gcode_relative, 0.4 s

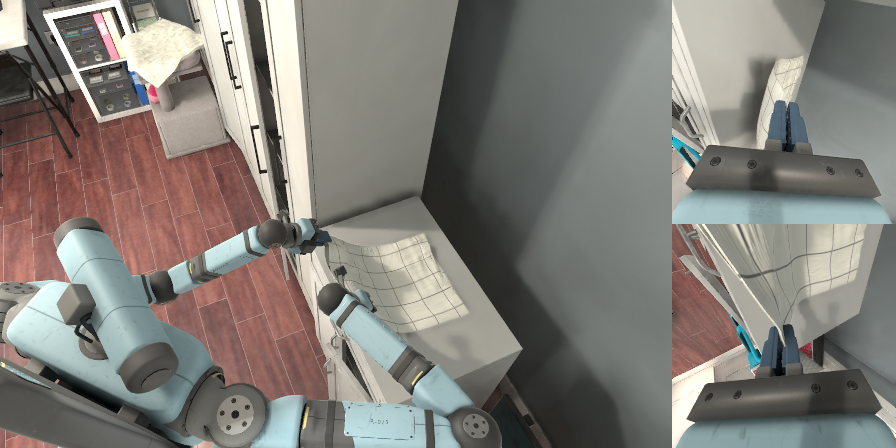R 430 -393 1015, 36 -35 -87, 62 -61 50, 3. L 614 -195 1014, 59 -58 -56, 40 -39 83, 3. Camera -128 -565 2162, 55 25 -79, 40 -92 -1

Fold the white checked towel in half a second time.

T1 G91 G1 X4.5 Y10.8 Z91.2 A2.3 B2.3 C0.2 S0.0
T2 G91 G1 X4.6 Y10.1 Z92.0 A6.3 B6.1 C0.2 S0.3
